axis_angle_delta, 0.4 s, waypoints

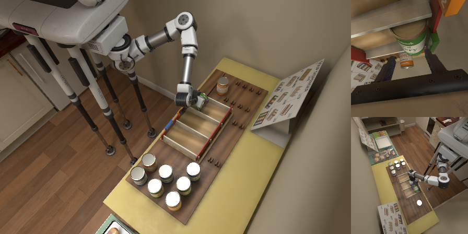R 656 45 118, 14 70 -70, -98 19 0, 69. Base. Camera 905 -682 1093, -28 48 -83, 91 42 -6

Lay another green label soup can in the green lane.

position: 1.4 -6.3 4.1; rotation: 0.62 -0.22 -0.76 0.2; gripper: 8.6
base: 0.0 0.0 0.0
